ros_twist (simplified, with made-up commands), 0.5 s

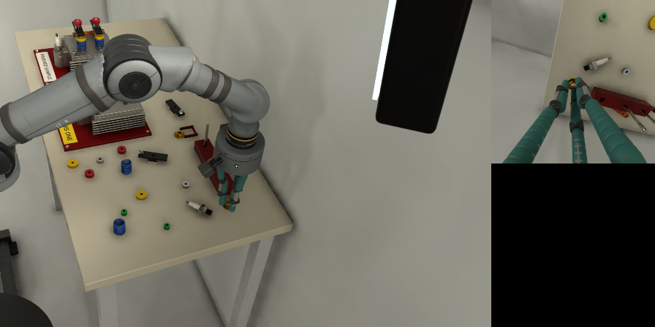R 642 -172 916, 1 0 -100, -86 51 -1, 16. Base. Camera 224 -830 1808, 40 59 -70, 89 -42 15

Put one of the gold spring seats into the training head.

twist: {linear: {x: -0.066, y: 0.205, z: 0.095}, angular: {x: 0.00, y: 0.00, z: 0.00}}
gripper: {position: 0.010}
cmd_vel: {linear: {x: 0.000, y: 0.000}, angular: {z: 0.000}}
